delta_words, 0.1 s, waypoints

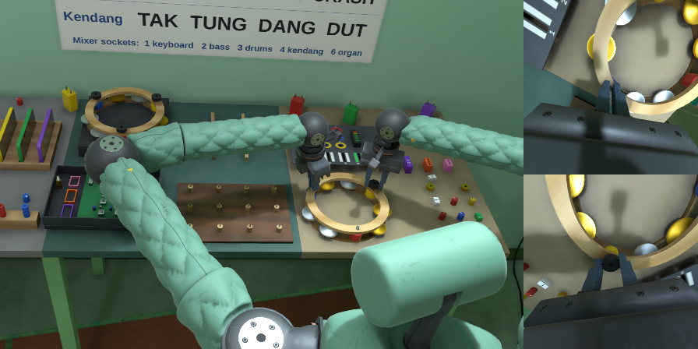R 429 1120 1229, 0 100 0, -96 0 27, 29. L 255 1117 1204, 19 98 8, 41 0 -91, 6. Base. Camera 1166, 7 67 74, 100 -10 0

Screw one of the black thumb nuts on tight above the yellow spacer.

R up 1 tipaway 0 close 29 L right 0 tipaway 0 open 1 B500500500
